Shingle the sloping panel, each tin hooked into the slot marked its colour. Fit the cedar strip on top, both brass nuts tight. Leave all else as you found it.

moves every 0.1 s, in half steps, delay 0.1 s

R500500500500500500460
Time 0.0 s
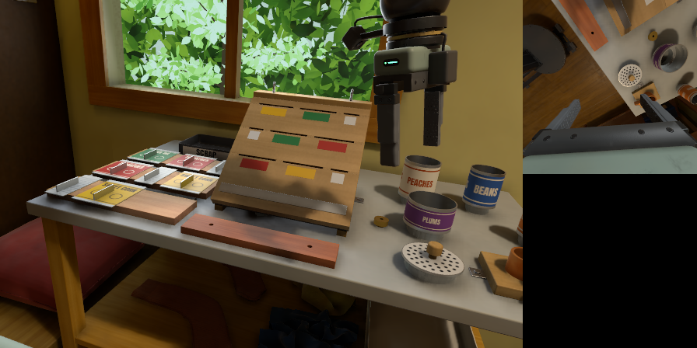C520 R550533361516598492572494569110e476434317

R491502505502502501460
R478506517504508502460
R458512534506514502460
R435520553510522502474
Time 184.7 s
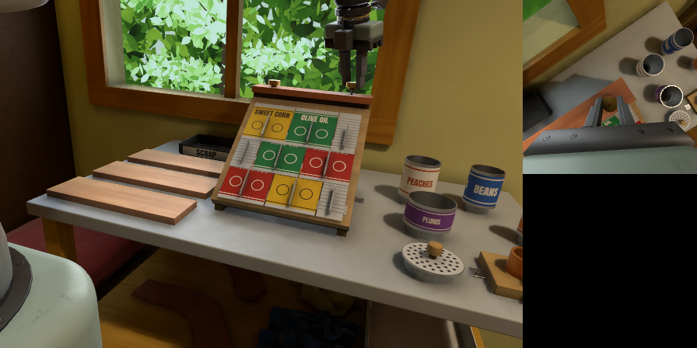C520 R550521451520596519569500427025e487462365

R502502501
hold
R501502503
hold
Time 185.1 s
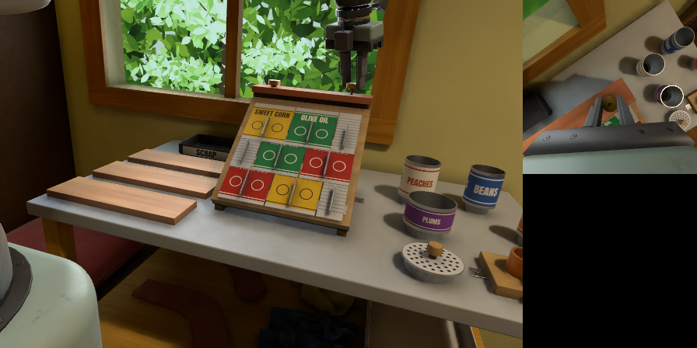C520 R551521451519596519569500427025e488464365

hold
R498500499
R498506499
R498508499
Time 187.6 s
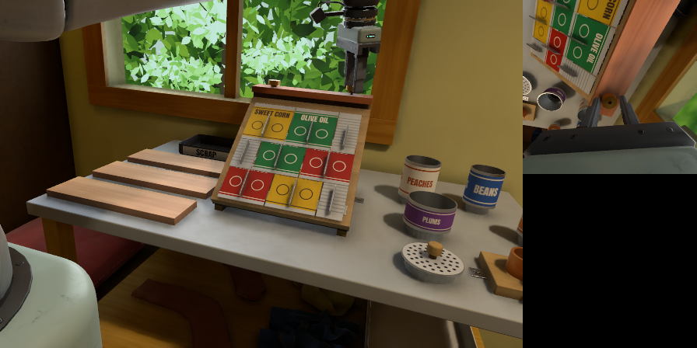C520 R551523451510598516461490591035e496478366

R500500500495448491465
R501498498500490500500
R500502500504534506500
R500502500509570510500
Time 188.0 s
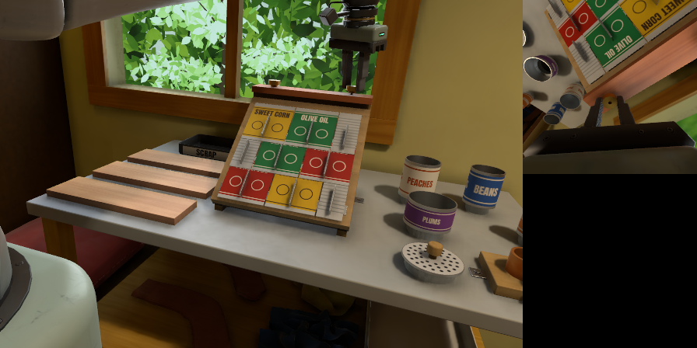C520 R550522450510598516439494579026e496476365

R500502500511594515500
R500504500514604519500
R499504502514606519500
R501504503514604519500
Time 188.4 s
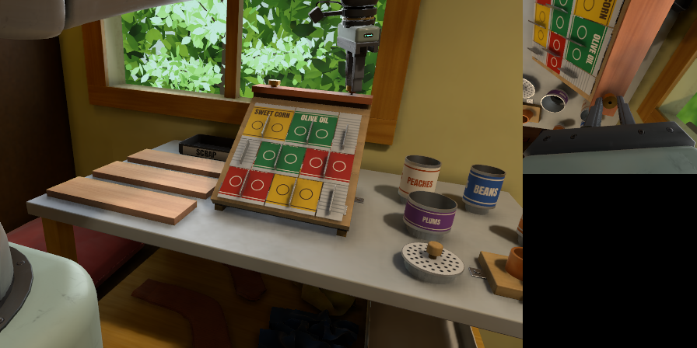C520 R550522450511598515504485599026e495477366

R501504503515604517500
R501504503515606517500
R501502503515606517500
R500504504513604516500
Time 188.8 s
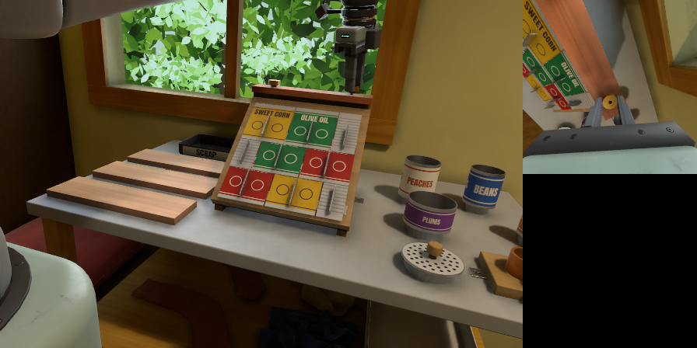C520 R550522450511598515574482565026e495475366

R500504504513604516500
R502504505515604517500
R502504505514604519500
R503504503512604518500
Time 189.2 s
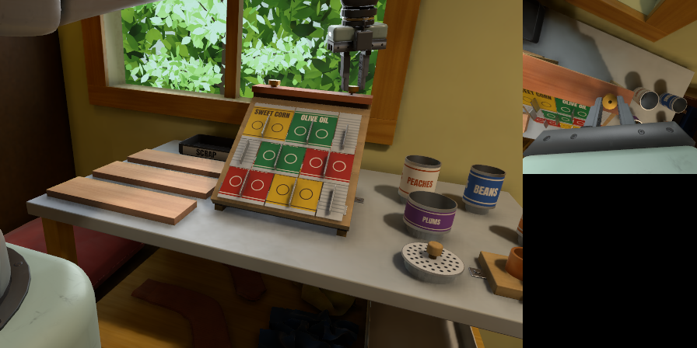C520 R550522450511598516599490492026e494475366

R503504503513604516500
R503502503515602517500
R503502503514602519500
R505502504516604520500
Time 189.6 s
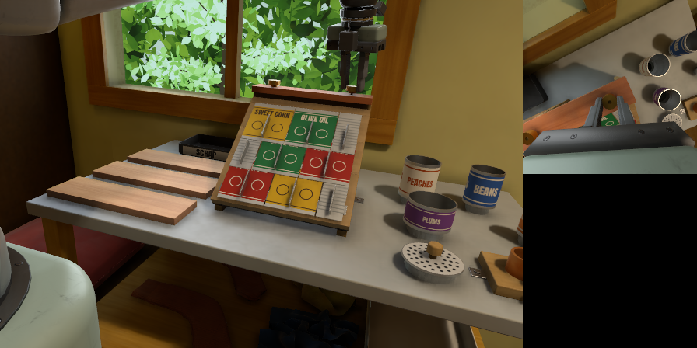C520 R550523450511598515565504424026e494475367

R505500504516604518500
R505500504516604518500
R506500502516604518500
R506500502516604518500
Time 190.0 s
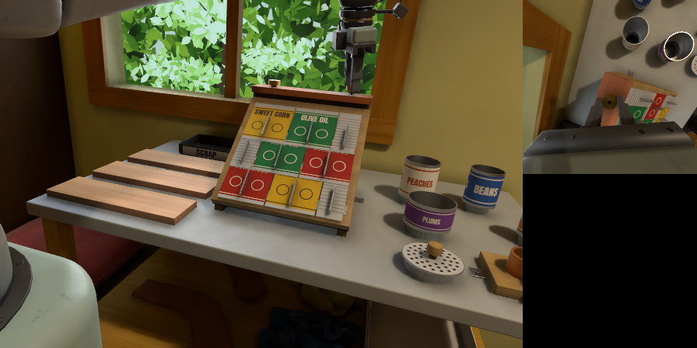C520 R550523450511598514492515401026e493476367

R506502502516604518500
R506502502515604517500
R506502500513604516500
R504502500513604516500
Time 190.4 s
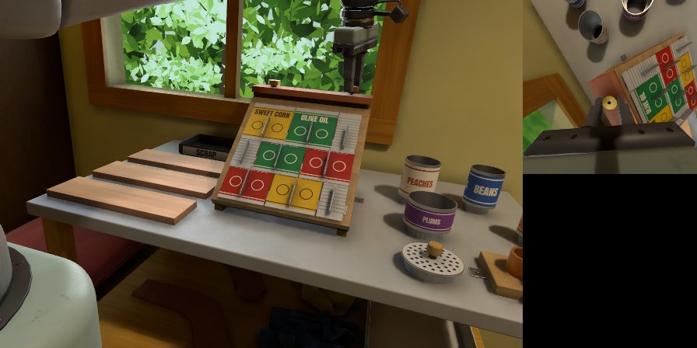C520 R550523451510598515424517438027e494477367

R504502500513606516500
R504502500511604515500
R503502499511600515500
R503502499510582513500
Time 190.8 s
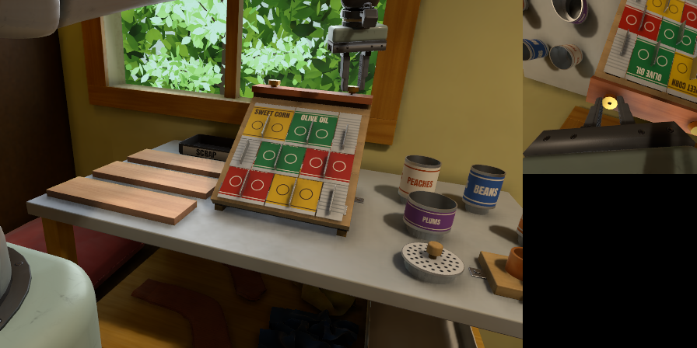C520 R550523451511598516401509511026e492475367

R503500499507558509500
R503500499502530505500
R502500501501510503500
hold
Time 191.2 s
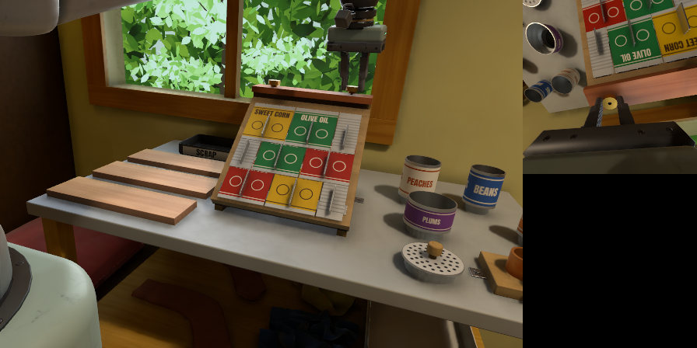C520 R550523451512598515411503546026e492475368

hold
R502500501498480499510
R502500501496456494500
R502500501493428491500
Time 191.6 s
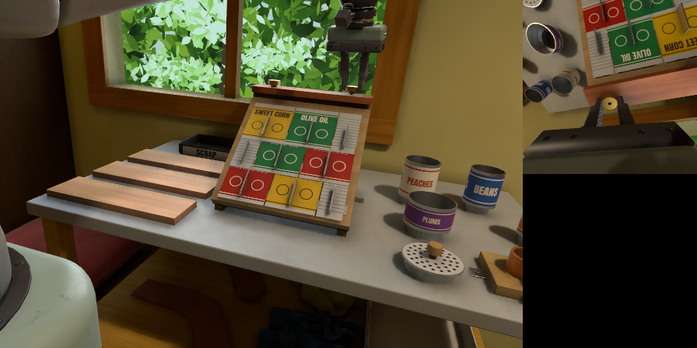C520 R551523451511598516407505537035e493476367

R498498499490408487500
R501502498489400485500
R498498499490398483500
R497498501490398483500
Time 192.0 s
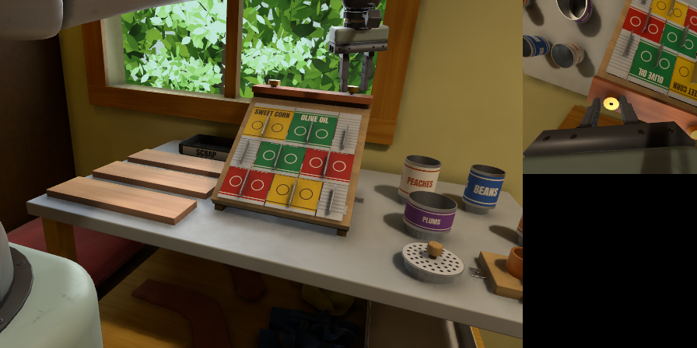C520 R551523450511598516406515469035e493475367

R500500500489398485500
R500500500489398485500
R500500500490398483500
R500500500488398482500
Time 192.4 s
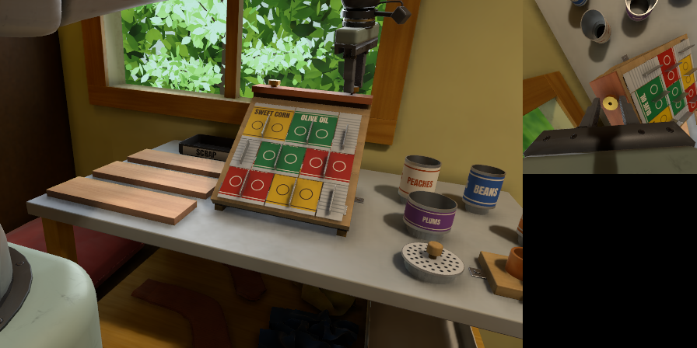C520 R550523451510598516457519412035e493474366

R500500500488398482500
R502502501489398485500
R501498498489400485500
R500502500487400484500
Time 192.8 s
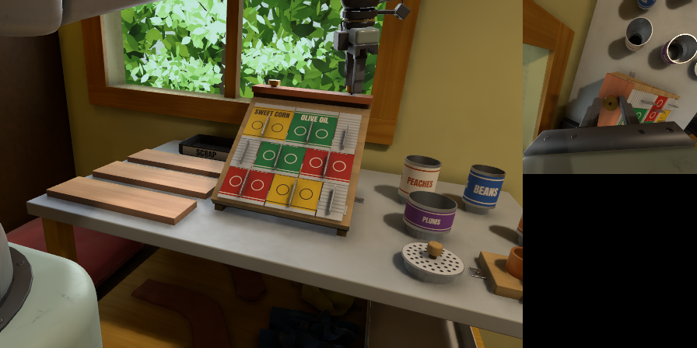C520 R551523451510598516533512407035e494476366

R497500501490398483500
R500502500490398483500
R499496497490398483500
R500502500487398484500
